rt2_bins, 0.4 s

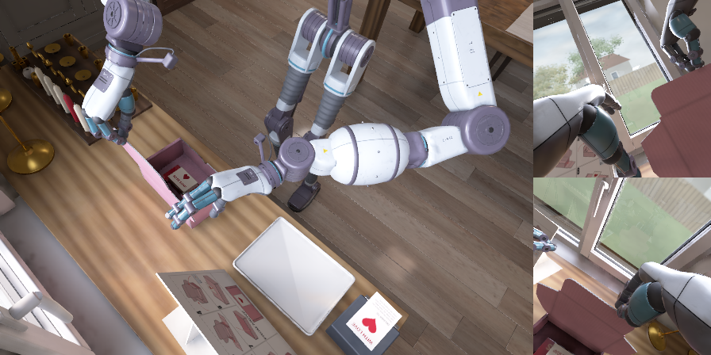R 757 -15 1057, 0 -1 -100, 100 4 0, 0, tips 20 54 151, 31 65 154, 6 61 153. L 752 223 986, 71 -25 -66, -67 4 -74, 119, tips 21 14 152, 30 -130 154, 6 -130 154. Camera 956 563 1720, -44 -34 -83, -68 73 6

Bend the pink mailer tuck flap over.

0 121 128 123 128 128 128 255 125 109 136 130 141 134 127 135 132 128 128 128 128 128 128 0 128 128 128 128 128 128 128 128 128
